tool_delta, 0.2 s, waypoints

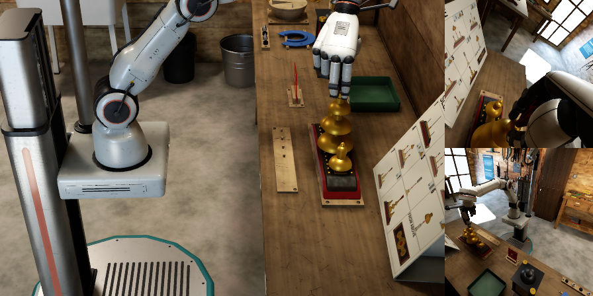R 309 797 1435, 1 100 1, -36 2 -93, 17, tips 21 46 177, 34 84 178, 9 85 178, -15 61 79, -31 60 72. Base. Camera 1040, -1 57 82, 100 1 0

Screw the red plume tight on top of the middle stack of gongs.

R501500501500500499486t501508498i499495498m500496499r500500500l501500500 B500500500
